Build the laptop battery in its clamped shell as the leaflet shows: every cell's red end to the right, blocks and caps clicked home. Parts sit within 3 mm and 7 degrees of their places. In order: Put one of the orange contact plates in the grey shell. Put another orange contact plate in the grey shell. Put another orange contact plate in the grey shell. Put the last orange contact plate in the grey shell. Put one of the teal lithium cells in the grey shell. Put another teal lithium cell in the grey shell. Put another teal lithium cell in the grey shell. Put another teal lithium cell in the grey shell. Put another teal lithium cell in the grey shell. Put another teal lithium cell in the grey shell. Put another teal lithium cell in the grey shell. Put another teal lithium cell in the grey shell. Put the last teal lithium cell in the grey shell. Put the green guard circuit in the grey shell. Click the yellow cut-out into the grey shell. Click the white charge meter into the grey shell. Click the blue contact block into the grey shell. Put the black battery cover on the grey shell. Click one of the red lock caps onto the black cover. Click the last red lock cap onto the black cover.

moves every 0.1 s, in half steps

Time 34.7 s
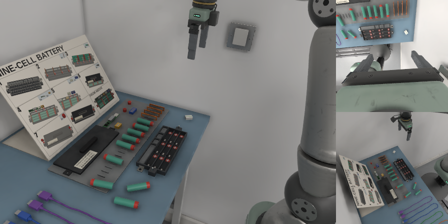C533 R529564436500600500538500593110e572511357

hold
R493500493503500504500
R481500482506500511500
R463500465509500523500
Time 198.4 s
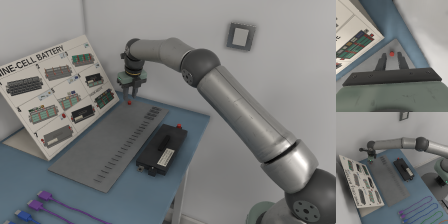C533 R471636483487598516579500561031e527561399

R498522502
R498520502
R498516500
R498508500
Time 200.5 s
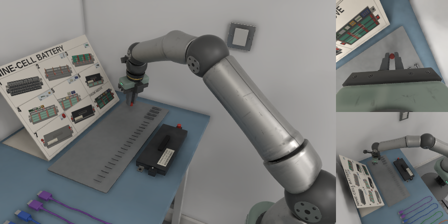C533 R474635471486598516574500567014e529548390

R533494388498482498500e526420428
R534496384498482498500
R532498382500482498500
R534496382500482498500
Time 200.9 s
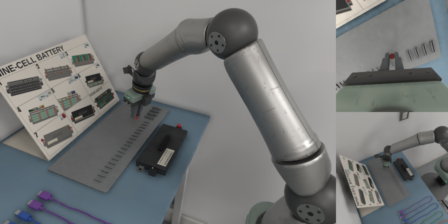C533 R482634446484598514564499576014e537531374

R534496380498482498500
R534496380498482500500
R534496382498482500500
R534496382498482498500
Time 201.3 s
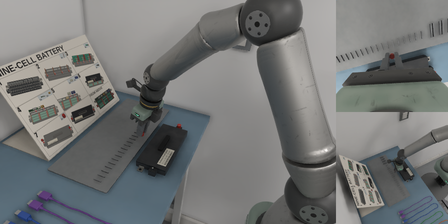C533 R490633419482598512553500585014e548519361

R532498384500482498500
R532498386500484498500
R530496399498486500500
R524496416498486500500
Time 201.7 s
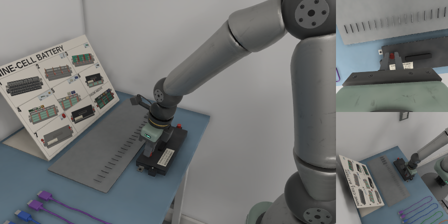C533 R497633395481598509542500591014e560512350

R516498439500490498500
R509500462500494498500
R504504483
R501508494
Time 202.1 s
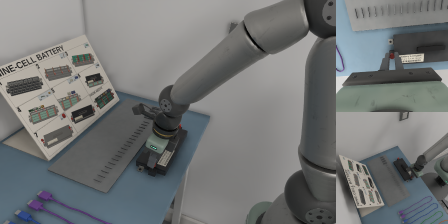C533 R500633386481598508537500593014e564511347

hold
hold
hold
R500500502
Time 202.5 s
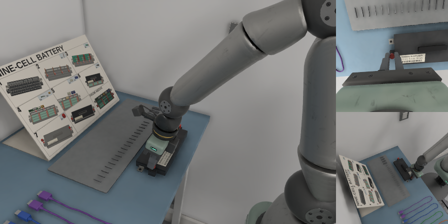C533 R500633385481598508537500593014e564511347

R500502502
R500506500
R500508500
R500510500
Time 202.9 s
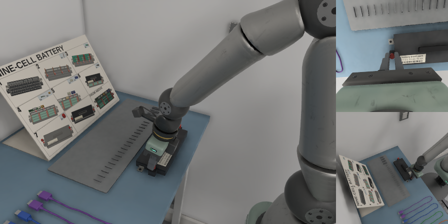C533 R500635386481598508537500593014e563511347

R500510500
R500508500
hold
hold
hold
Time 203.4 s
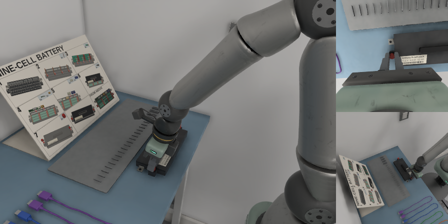C533 R500636386481598508537500593014e562512348

R500506500
R500510500
R502514500
R502516500
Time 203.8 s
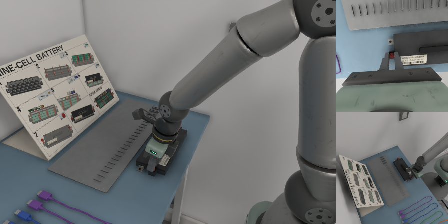C533 R499636386480598508537500593014e561512348

hold
hold
R502508500
R502500500
R502498500
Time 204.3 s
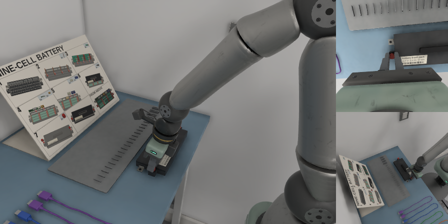C533 R499637386481598508537500593014e562512348

R502496500500500500500
hold
hold
R500500500
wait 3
